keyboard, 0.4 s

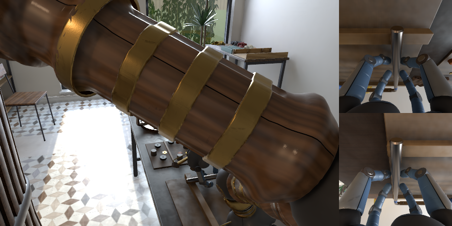R 267 642 507, 40 91 11, 43 -30 85, 41, tips 0 -30 178, 30 0 179, 0 30 179, -30 0 178. L 179 642 824, 40 91 11, -81 30 51, 41, tips 0 30 179, 30 0 179, 0 -30 179, -30 0 179. Base. Camera 685, 0 40 92, 100 -1 0

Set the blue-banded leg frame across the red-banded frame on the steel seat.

R> x16 thumb 0 9 1 index -6 0 0 middle 0 -8 0 ring 9 0 0 L> r1 x14 thumb 0 -9 0 index -8 0 0 middle 0 6 0 ring 7 0 0
